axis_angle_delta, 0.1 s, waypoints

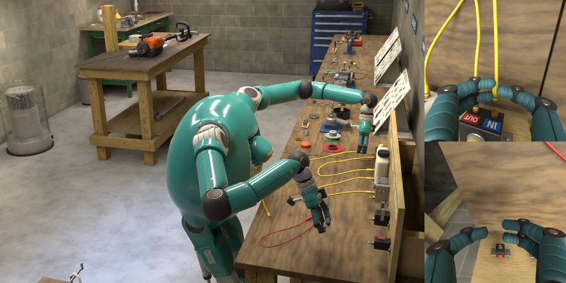R 438 -346 105, 41 -10 -90, 2 99 -10, 21, tips 0 -20 129, 12 18 130, -12 18 130. L 528 349 75, -5 -25 -97, -2 97 -25, 2, tips 0 11 129, 12 -7 131, -12 -10 130. Base. Camera 520 -1679 954, -30 88 -38, 95 31 -3

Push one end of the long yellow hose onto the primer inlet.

right position: 0.0 0.0 0.0; gripper: 2.1; thumb: 0.0 0.0 0.0; index: 0.0 0.0 0.0; middle: 0.0 0.0 0.0
left position: 0.2 0.1 -0.1; rotation: 0.83 -0.49 0.28 0.3; gripper: 0.0; thumb: 0.0 -1.2 -0.8; index: 0.0 1.1 -0.7; middle: 0.0 1.0 -0.5
base: 0.0 0.0 0.0
